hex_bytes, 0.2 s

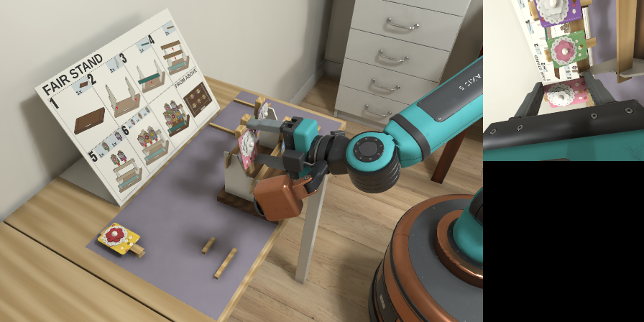R 34 536 620, -84 23 49, 19 97 -12, 71. Base. Camera 720, 0 69 73, 100 0 0

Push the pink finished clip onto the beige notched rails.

9078977C09237C07EF723800800800
